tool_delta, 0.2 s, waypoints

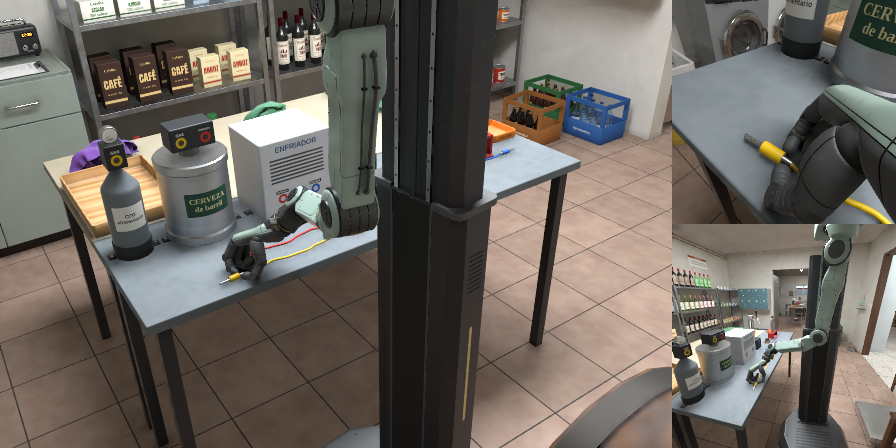R -285 949 1379, -28 88 -39, -82 0 58, 6, tips 24 38 128, 24 73 130, 8 52 90, -13 48 80. Base. Camera 947, -2 50 87, 100 4 0

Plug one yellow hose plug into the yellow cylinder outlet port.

R499499504500500500496t498501501i500495500m500500501r499500500 B500500500
